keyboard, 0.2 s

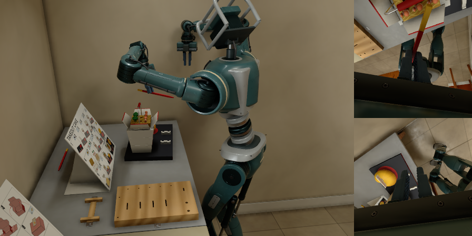R 50 451 1901, 0 100 -1, 98 0 -19, 16. L -140 500 1559, 26 95 -18, 57 0 82, 6. Base. Camera 836, -1 38 92, 100 2 0

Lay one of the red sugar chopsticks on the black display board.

L> d22 f27 w32 e11
